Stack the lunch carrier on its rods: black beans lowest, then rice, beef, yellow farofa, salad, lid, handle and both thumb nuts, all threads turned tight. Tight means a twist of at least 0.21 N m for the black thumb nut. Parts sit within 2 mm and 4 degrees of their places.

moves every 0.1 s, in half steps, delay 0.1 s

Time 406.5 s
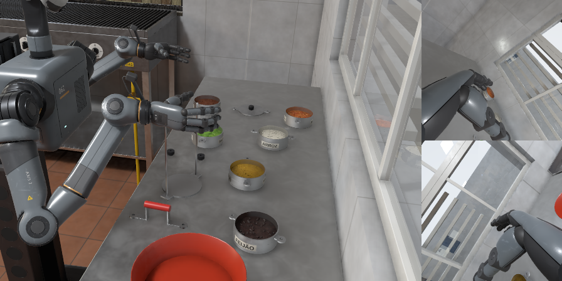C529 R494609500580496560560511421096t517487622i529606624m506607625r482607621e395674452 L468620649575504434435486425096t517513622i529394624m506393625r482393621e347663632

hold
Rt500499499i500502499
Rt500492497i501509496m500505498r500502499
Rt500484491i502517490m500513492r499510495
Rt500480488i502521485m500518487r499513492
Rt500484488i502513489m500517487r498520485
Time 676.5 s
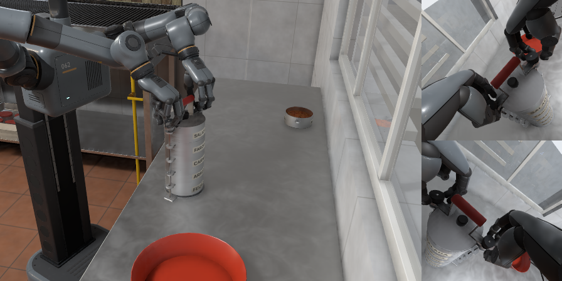C529 R470626506499600500593501463023t515526623i526572625m506559621r486542557e360559498 L490622537501600499429501570027t516475624i525432624m506430625r486457557e480584644

R501500502500434500500t501499500m500511502r500498506 L501500502500418500500r500502506
R500500500500446500500i500499500m500504501r500499505 L503500501502420499500r500501505
R499500498502464499500i500497500m500498500r500500504e503514491 L502500499502424499500
R498500497500482500500 L499500498502434499500r500500502
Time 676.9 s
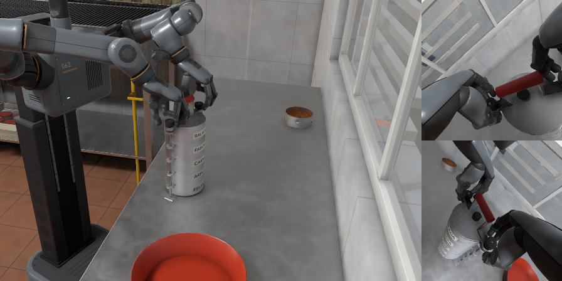C529 R470626507499600500599501512036t516523623i526574624m506575624r487540564e359565492 L490622538500600499402501518032t517478624i526429624m506429625r487460564e477578632

Rm500497500 L498500501502460499500
R498500501500498500500i500498500
R499500503 L499498503500498500500
hold
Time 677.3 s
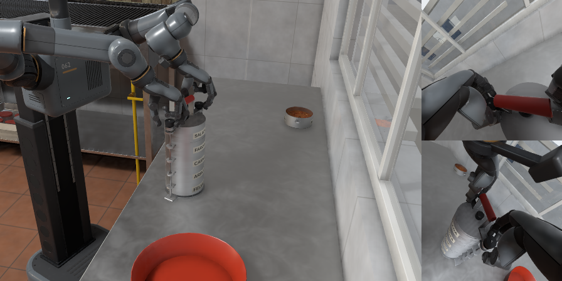C529 R470626507499600500598501520033t516523623i526573625m506571624r487540566e359566492 L490623537501600499401501486033t517478624i526429624m506428625r487460566e475577623

Rt501501500i500500501m500498500 L500500500t500497500i500501500m500503500
R504500499t501507500i500501500m500492500 L503500501t500492500i499507500m500509500
R509500503t501502500i500498500m500499500 L506500506t500497499i500501500m500502499
R508500504t501512497i499492498m500495498r500501498 Lt501487497i500504499m500506497r500499498
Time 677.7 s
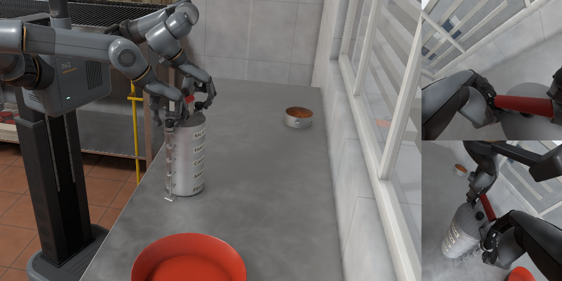C529 R471626507499600500598501520030t517524623i526572625m506569625r487540566e359566492 L490622537501600499401501486027t517475624i526431624m506430625r487460566e475577623

Rt502526491i499483496m500488495r500500497 Lt503476491i499509497m500511495r500500497
Rt504536485i498480494m500483493r500500497 Lt503474491i499511497m500511496r500500497
Rr500500497 L501498502500502500500t502477492i499511497m500513496r500500497
Rt505534485i498482494m500484493r500500497 L501498502500510500500t502477492i499512497m500514495r500500497
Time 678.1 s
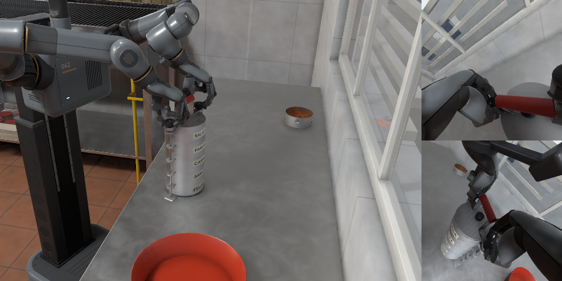C529 R471626507499600501598501520019t516530622i525566624m506565623r487540564e360566492 L491623538501600500401501486019t518469622i525434624m506433624r487460564e475577624

Rm500484493r500500497 L501500502500518500500m500514495r500500497
Rr500500497 L501500502500522500500t502476491r500500497
L501500502500522500500t502472489i499513496m500515494
Rt506534484r500501498 L501500502500518500500t501469486i499515495m500516493r500499498
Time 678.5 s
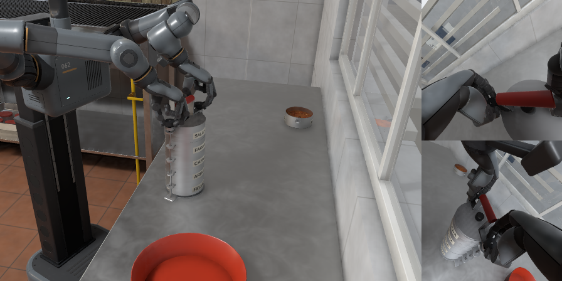C529 R471626507499600500598501520018t516530623i525566624m506564623r487540560e360566492 L491622538501600500400501498018t519469623i525435624m506434624r487460560e476577627

L500500500498512501500t501467484i499516494m500517492r500499498
hold
Rr500501499 L500500500500502500500t500468485m500518492r500499499
Lt499468485
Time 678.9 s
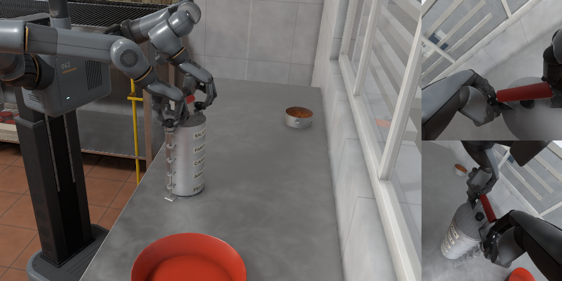C529 R471626507499600500598501520018t516530622i525566624m506564623r487541558e360566492 L491623538501600499400501506017t520468622i525435624m506434624r487459557e477578629

hold
L501500502500502500500
L501500502500512500500
L500500500500522500500
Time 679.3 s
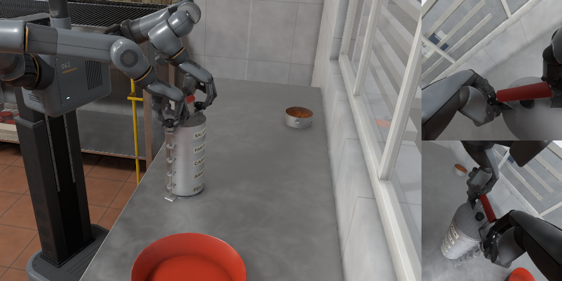C529 R471626507499600500598501520018t516531622i525566624m506564623r487542557e360566492 L491623538501600499400501508017t520468622i525435624m506434624r487458557e476578629

L500500500500524500500
L501500502500522500500
L498500501500518500500t497468485r500499499
L498500501499514503500
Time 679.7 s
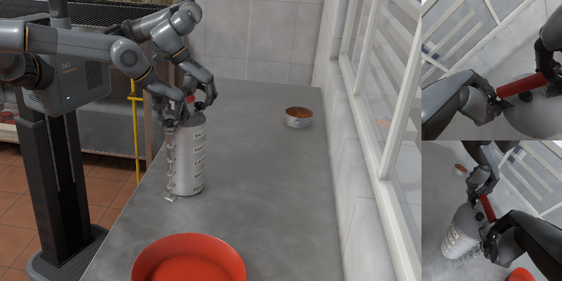C529 R471626507499600500598501520018t516530622i525566624m506564623r487542557e360566492 L491622538502600499403502523016t522468622i525435624m506434624r487458557e477578633

hold
L500500500500504500500t495468485i499517494
hold
hold
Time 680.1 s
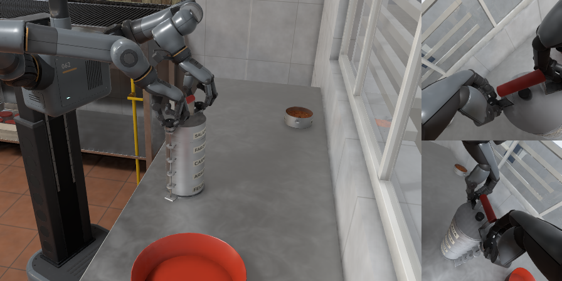C529 R471626507499600500598501520018t516530622i525566624m506564623r487542557e360566492 L491622538501600499404501527017t520468622i525434624m506434624r486457556e478579635

L499500498500512500500
L499500498500522500500
L499500498498526501500
L499500498498524501500
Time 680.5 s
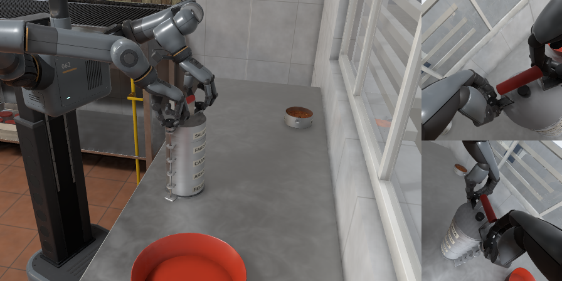C529 R471626507499600500598501520018t516530622i525566624m506564623r487542557e360566492 L491622538501600500406501535017t519468622i525434624m506434624r486457556e478579636

Rt507534484r500501499 L496500498500520500500t496469485
L496500498500514500500
L496500498501510502500
hold
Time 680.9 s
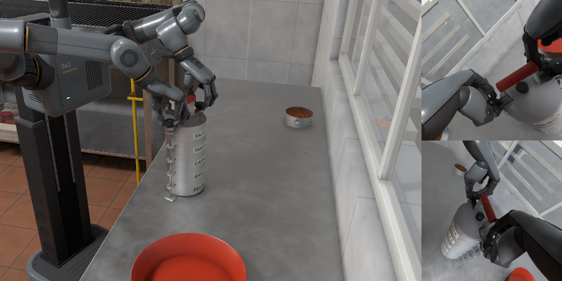C529 R471626507499600500598501520018t517530623i525566624m506564623r486543556e360566492 L491622538502600499411502545018t519468622i525433624m506434624r486457556e479581639

hold
R501498502500512500500 L496500498498500501500
R501498502500522500500 L496500498498496501500
R500498500500524500500 L496500498500496500500
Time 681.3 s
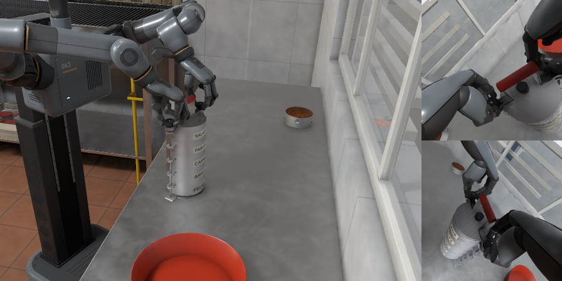C529 R471626507499600500599501515018t517530623i525566624m506564623r486543556e360566492 L491622538501600499410501544018t519468622i525433624m506434624r486457556e479581639

R502498499499522498500 L496500498500496500500
R500498500499516498500
R501498502500512500500 L496500498501500502500
hold
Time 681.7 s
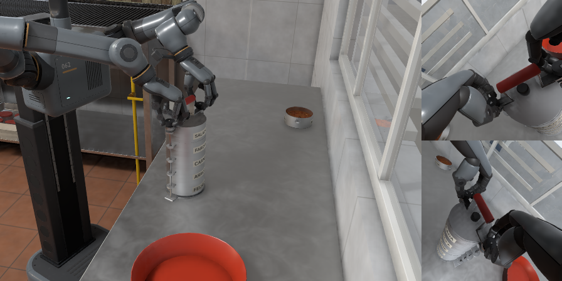C529 R471626507499600500600501501018t515530622i525566624m506563623r486543556e359563494 L491622538501600499408502540018t518468622i525433624m506434624r486457556e479580638

hold
R500498500500510500500
R500498500500520500500
R501498502500524500500t510535484i498481494m500486494e503482512
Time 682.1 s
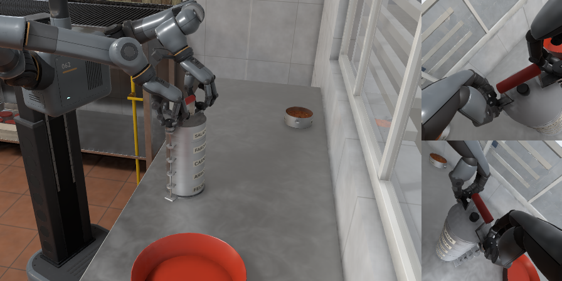C529 R471626507499600500600501495018t514530622i525566624m506563623r486543556e359563494 L491622538501600499408501539018t518468622i525433624m506434624r486457556e479580638

R502498499500522500500
R502498499500516500500 L496500498
R500498500500512500500
hold
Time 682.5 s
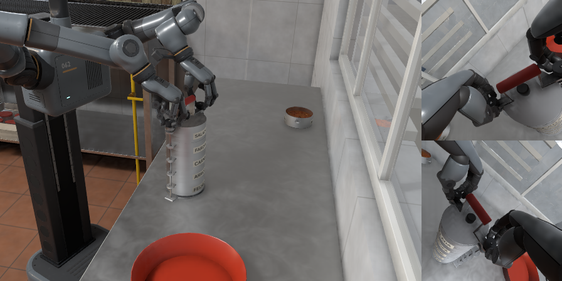C529 R472626507499600500598501482018t513530622i525565624m506563623r486543556e360560496 L491622538501600499408501539018t518468622i525433624m506434624r486457556e479580638

Rt513534485i499483494m500487495 Lt496469485i499519493
hold
hold
Rt509533485 L497500499t498484494i499510497m500509496
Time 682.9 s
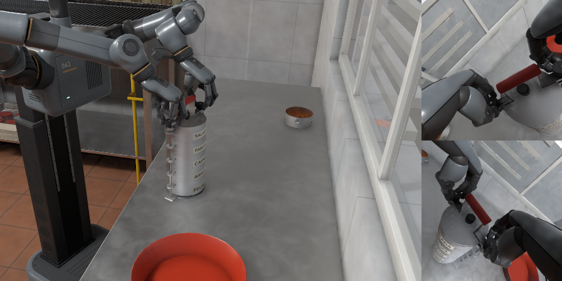C529 R471626507499600500598501481018t517530623i525565624m506564624r486543556e360560496 L491622538501600499408501539018t517468622i525433624m506434624r486457556e479580638

L498500501500508500500t501500500i500500501m500501500
L498500501500528500500t501501500i500499500m500499500
L497500499500550500500t500501500i500499500m500498500
L496500498499564503500t499501500i500499500m500498500
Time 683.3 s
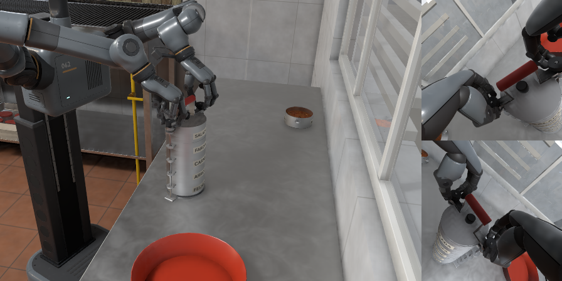C529 R471626507499600500598501481018t518530623i525565624m506564624r486543556e360560496 L491622538501600499414502551023t518470623i526431625m506432624r486457556e479581640

L498500501501564502500t499502500i500498500m500499500
L500500500500542500500t499503500i500497500m500498500
L500500500498518501500i500499500
Li500502500m500499499
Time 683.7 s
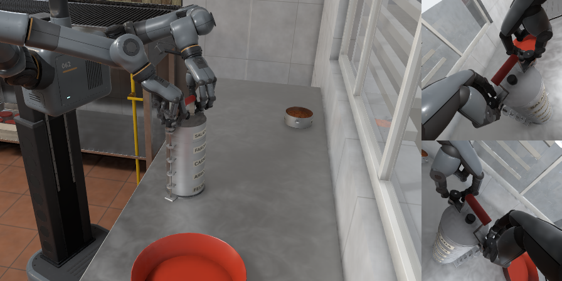C529 R472626507499600500598501481018t518530623i525565624m506564624r486543556e360560496 L491622538501600500439501580027t517472623i526429625m506429625r486457556e481586647

L500500500500500500500t500502500r500501501
Lt500504501i500501500m500501500r500501505
Li500499500r500502507
Lt500500501i500503500m500501501r500502509
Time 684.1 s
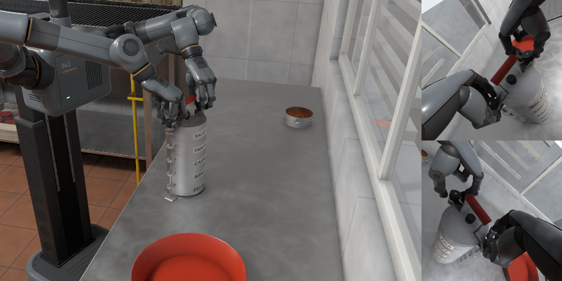C529 R471626507499600500598501481018t518530623i525565624m506564624r486543556e360560496 L491622538501600499440501580029t517476623i526430625m506429624r487458559e481586647

L504500499t500496500i500505500m500506500
L508500497t500495500m500510500
Rt506533485 Lt500495500i500500499m500505500
Lt500501500i500501500m500501500
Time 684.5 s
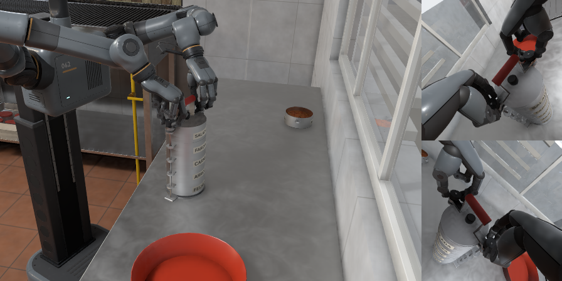C529 R472626507499600500598501481018t518530623i525565624m506564624r486543556e360560496 L492622538501600499440501580023t517473624i525434625m506434625r487460566e481586647

L501502502t501486496i499508498m500506497r500500499
R502500499500504500500 Lt503472490i499515496m500513494r500500497
R502500499500512500500 Lt504463483i498520493m500518491
R502500499500520500500 Lr500500497
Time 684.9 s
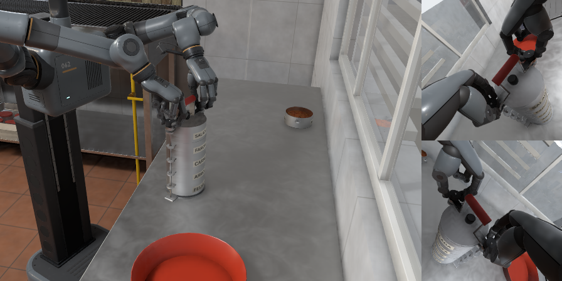C529 R472626507499600500598501479018t517530623i525565624m506564624r486543556e360560496 L492622538501600499440501580019t518471623i525435624m506435624r487460565e481587647

R502500499500524500500 Li498520493m500518492r500500497
R501500497500524500500 Lr500500497
R501500497500518500500 Lr500500497
R501500497498512501500e505490511
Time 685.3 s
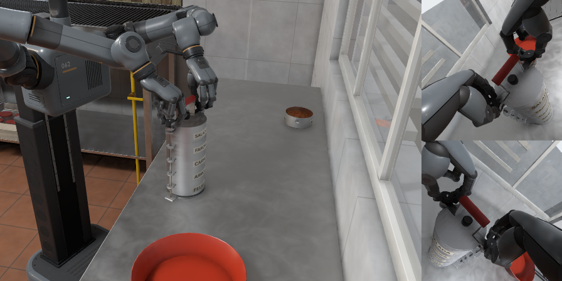C529 R472626508500600500593500464018t515530623i525565624m506565624r486543556e361558498 L492622538501600499440501580018t518469623i525435625m506435624r487460561e481587647

R499500496500508500500 Lt503466484r500499497
hold
R499500496501504502500t511532486i499484494m500485493 Lt503467485
L500500500r500499499
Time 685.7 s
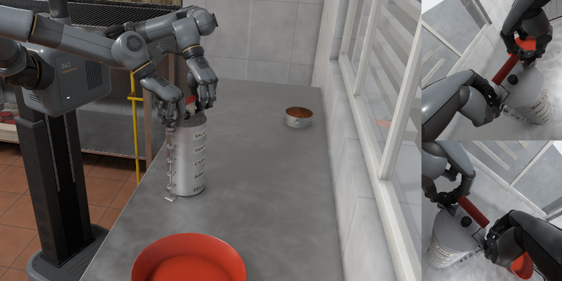C529 R472626508500600500592500462018t514530622i525565624m506565624r486543556e362557499 L492622538501600499440501580018t517469623i525435625m506435624r487459558e481587647

hold
R499500496500504500500t511533485
R499498496500514500500t512534484m500485493 Lt503468486i498520493m500517493r500499499
R499498496500524500500
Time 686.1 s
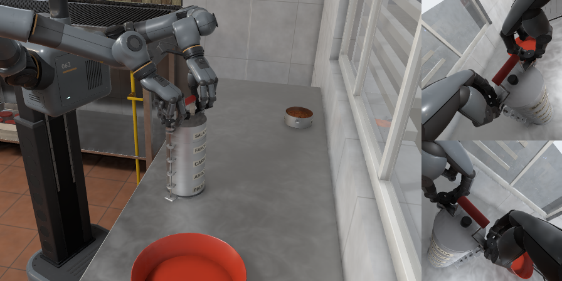C529 R472626508500600500592500460018t515530623i525565624m506565624r486543556e362557499 L492622538501600499440501580018t517469623i525435625m506435624r487458557e481587647

R499500496498526501500
R501500497498524501500
R499498496500520500500t511535483i499483494m500484493
R499498496500514500500 Lt503469487i498519493
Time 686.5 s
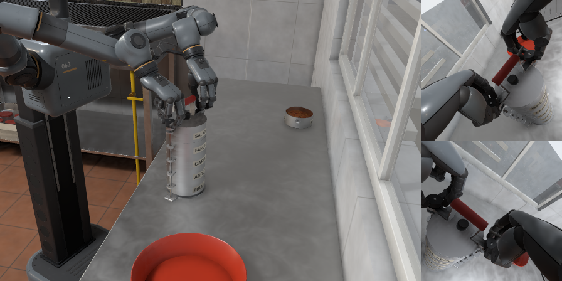C529 R472626508500600500584500446018t515530623i525565624m506564624r486543556e364556501 L492622538501600499440501580018t517469623i525435625m506434624r486457556e481587647

R499500496500510500500 Lt503470487
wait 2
Rt510528490i499487496m500488495 Lt502477491i499515495m500513494
Rt503510498i500496499m500496499 Lt500492498i500505499m500505499
Rt500499500i500501500m500501500 L500500500t500501500i500499500m500499500
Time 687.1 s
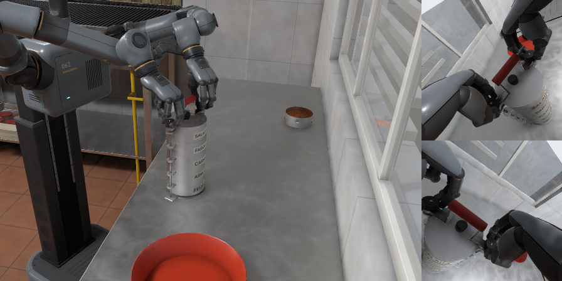C529 R472626508500600500582500443019t515529623i525565624m506564624r486543556e365555502 L492622538501600499440501580019t517470623i525435625m506434624r486457556e481587647

Lt500501500i500499500
Rt501499499i500502500m500502500 Lt500501500i500498500m500498500
Rt500499499i500502500m500503500 Lt500501500i500498500m500498500
Rt500494500i501506500m500506500r500499502 Lt500506500i501495500m500495500r500501502
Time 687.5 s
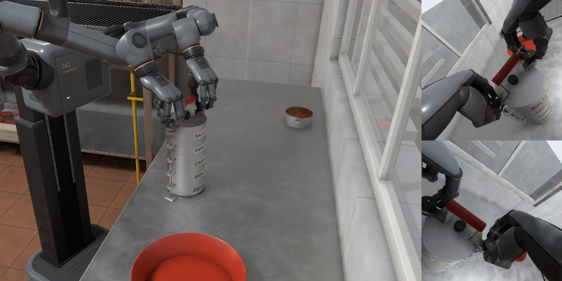C529 R472626507500600500581500442024t515526623i525567624m506566624r486543556e365555502 L492622538501600499440501580024t517473623i525432625m506432625r486457556e481587647

Rt501488500i501511500m500511500r500499505 Lt500513500i501490500m500489500r500501505
Rt502491500i501508500m500508500r500499505 Lt500510500i501492500m500492500r500503506
Rt501496500r500499505 Lm500496500r500502506
Rt501500501m500501501r500499505 Li500499500r500501505
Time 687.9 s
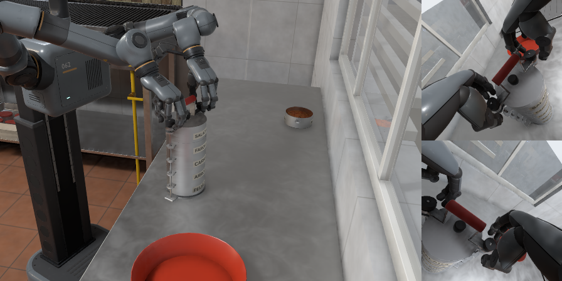C529 R472626507500600500581500442044t516516623i526577624m506576624r487542561e365555502 L492622538501600500440501580044t517483623i526423625m506423625r487460562e481587647

Rr500499504 Lr500500504
Rr500499503
hold
hold
R500480500 L500480500e496486498
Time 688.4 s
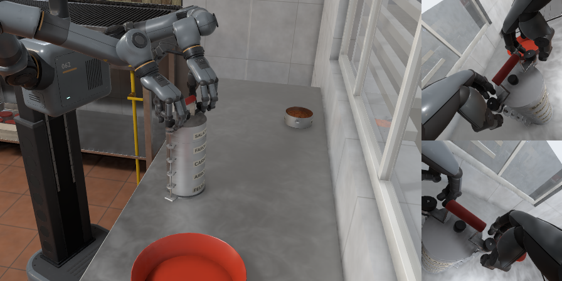C529 R472626507500600500581500442044t517517624i526577624m506577625r487540566e365555502 L492622538501600500440501580045t517484623i526423625m506423625r487460566e481587647

R500460500 L500460500
R498442501e489486512 L498440501
R498430497e486486515 L501428504499498498500
R500430483494498492500e479492505 L514430517492494491500
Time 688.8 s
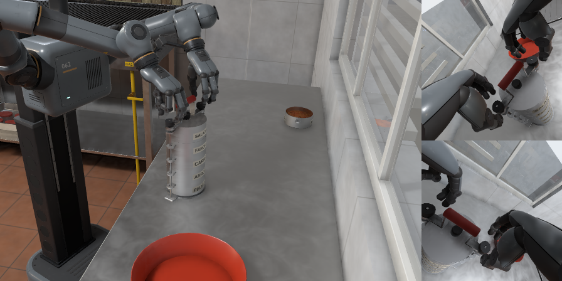C529 R472618507500600500581500442044t517517624i526577624m506577625r487540567e363553503 L492615538501600500440501580045t517484623i526423625m506423625r487460566e480583646

R501440463488498482500e469504490 L529440531484490484500
R502458443482498474500e461526468 L543458546478488479500
R504474427478498467500e456540460 L551472555472484473500
R505480419475496464500e455552455 L556480558470482470500
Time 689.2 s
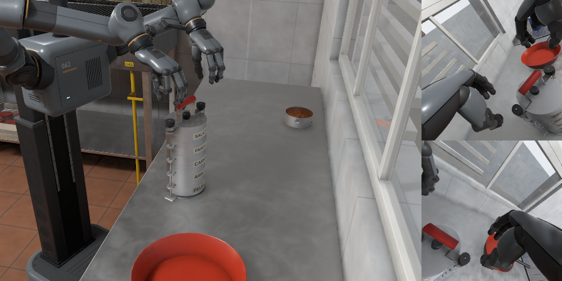C529 R473605499512599492581485443044t517517624i526577624m506577625r487540567e356555501 L498602544512599489436516575045t517484623i526423625m506423625r487460566e478580655

R505482419474496462500e457560454 L556482558470482470500
R503484423477496462500 L553484556472482473500
R503488433480496467500 L545486549476484475500
R502494450484496477500 L536488536482488481500
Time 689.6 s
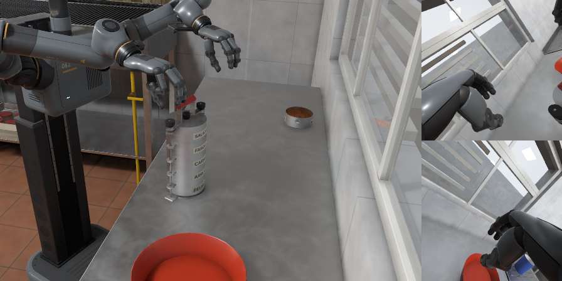C529 R475600481539589475574454451044t517517624i526577624m506577625r487540567e347566492 L512597556536588470433547558045t517484623i526423625m506423625r487460566e472582673

R502496467490498485500 L526494524488492489500
R503498483494500492500 L512498511494496494500
hold
hold
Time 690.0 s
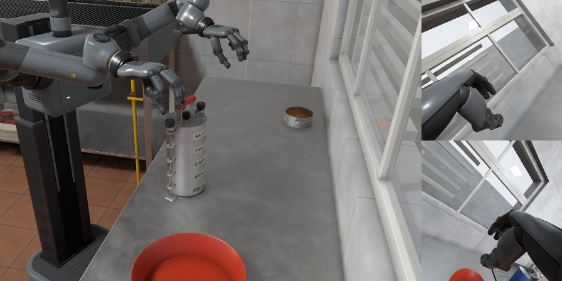C529 R476599473550581468568441457044t517517624i526577624m506577625r487540567e344571489 L518595562547581464435559548045t517484623i526423625m506423625r487460566e469583680

hold
hold
hold
hold
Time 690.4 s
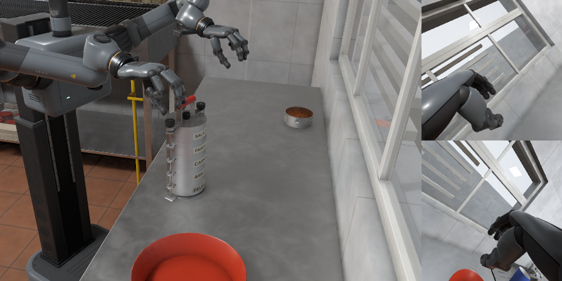C529 R476599473550580468568440457044t517517624i526577624m506577625r487540567e344571489 L518595562547581464435559548045t517484623i526423625m506423625r487460566e469583680

hold
hold
hold
hold
